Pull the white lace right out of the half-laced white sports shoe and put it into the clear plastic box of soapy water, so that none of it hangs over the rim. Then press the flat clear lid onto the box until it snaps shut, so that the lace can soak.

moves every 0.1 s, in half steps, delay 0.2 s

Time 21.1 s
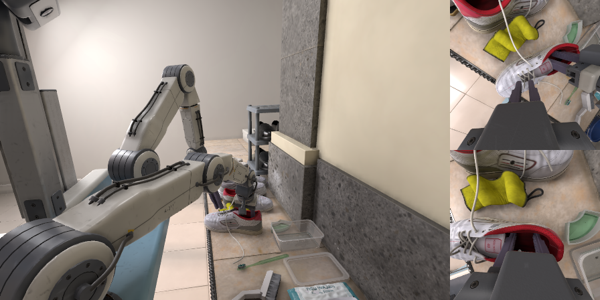C516 R520640454507595531595504469035e486550374 L491624458533594493575470441014e462493445

hold
hold
L502516501500494500496
L504530501500490500500
L504536501500488500500
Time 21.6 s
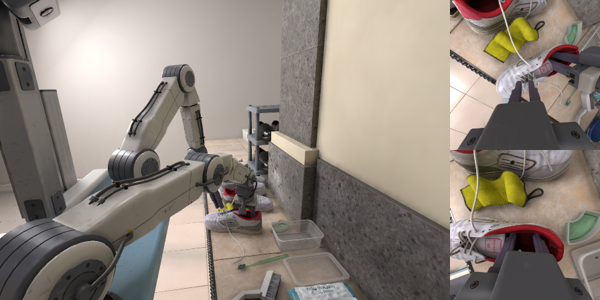C516 R520640454507595531595504469035e486550374 L492624458533594493575470442014e462493445

L507530500
L506524499
L507520500500498500500
L506514499
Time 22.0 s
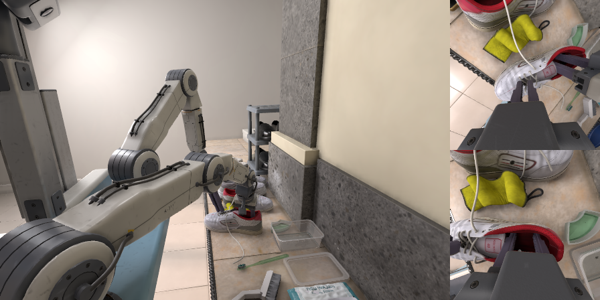C516 R520640454507595531595503469035e486550374 L492628458533594495578469446010e464497447

L503508500500498500497
L503508500500500500495
hold
hold
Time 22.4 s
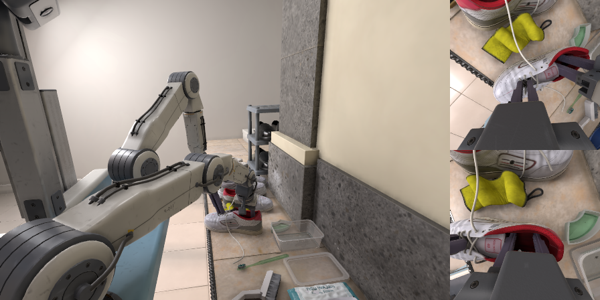C516 R520640454507595530595503468035e486551374 L493630458533594495579470446004e465498449

hold
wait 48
L500502490
L496496482
L490494473
